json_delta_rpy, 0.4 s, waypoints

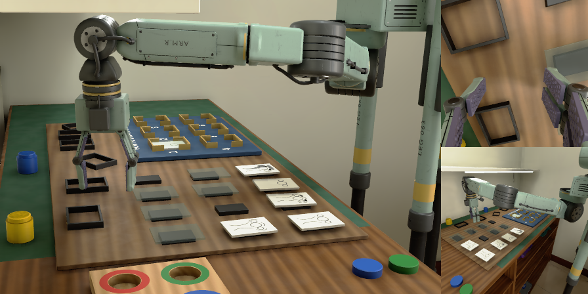R 790 197 851, -3 0 -100, -97 26 3, 70. Base. Camera 899 1250 1209, -28 -92 -27, -96 28 2

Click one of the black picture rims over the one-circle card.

{"arm": {"position": {"x": 44.4, "y": 75.5, "z": -2.8}, "rotation": {"roll": -0.1, "pitch": -1.9, "yaw": 13.8}}, "base": {"forward": -0.1, "left": 0.0, "turn_left": 0.0}}
